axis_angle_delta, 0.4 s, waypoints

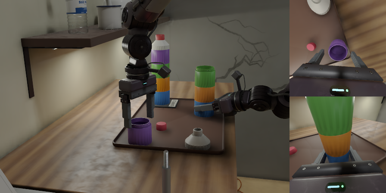R 497 60 36, 96 6 -28, 6 -100 0, 68. L 523 375 75, 0 0 -100, -1 100 0, 89. Base. Camera -54 1026 393, 62 -73 -28, -77 -64 -3

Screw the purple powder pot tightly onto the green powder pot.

right position: 0.0 0.0 0.0; gripper: 5.9
left position: 0.0 0.0 -3.1; rotation: 0.21 0.98 0.05 0.1; gripper: 8.2
base: 0.0 0.0 0.0
